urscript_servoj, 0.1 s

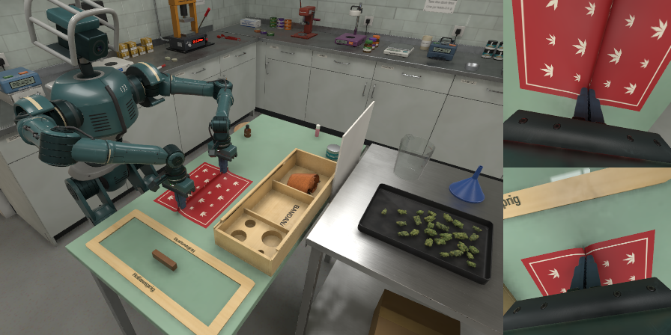R joints 103 14 -119 91 -77 64 -21, 457 -36 26, 0 0 -100, -100 -4 0, 2. L joints 76 48 -83 105 -100 88 -32, 448 211 27, 0 0 -100, -100 -4 0, 2. Torso joints 405. Base. Camera 1103 -537 763, -46 66 -59, 82 57 0
servoj([1.7966, 0.2462, -2.0779, 1.5932, -1.3370, 1.1256, -0.3707]) # right
rq_move(251) # right
servoj([1.3197, 0.8458, -1.4564, 1.8276, -1.7479, 1.5441, -0.5585]) # left
rq_move(251) # left
set_torso([0.405])
set_base([0.000, 0.000, 0.0000])

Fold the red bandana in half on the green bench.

servoj([1.8081, 0.2469, -2.0781, 1.5968, -1.3271, 1.1286, -0.3726]) # right
rq_move(245) # right
servoj([1.3273, 0.8470, -1.4526, 1.8310, -1.7408, 1.5524, -0.5571]) # left
rq_move(255) # left
